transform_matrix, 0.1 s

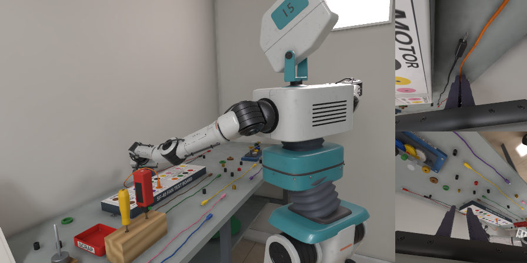R 538 -206 1074, 36 61 -71, -86 51 0, 30. L 727 349 867, 57 -42 -70, 60 80 0, 3. Base. Camera -620 779 1324, 87 -47 -17, -48 -88 -6
right matrix: -0.361 -0.860 0.360 0.538 -0.607 0.510 0.609 -0.206 -0.708 0.001 -0.706 1.074; gripper: 0.030
left matrix: -0.562 0.599 0.571 0.727 0.422 0.801 -0.425 0.349 -0.711 0.002 -0.703 0.867; gripper: 0.003
base: 0.000 0.000 0.000

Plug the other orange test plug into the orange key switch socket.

right matrix: -0.361 -0.860 0.360 0.538 -0.607 0.510 0.609 -0.206 -0.707 0.001 -0.707 1.073
left matrix: -0.564 0.598 0.570 0.727 0.424 0.802 -0.421 0.350 -0.708 0.003 -0.706 0.865; gripper: 0.000
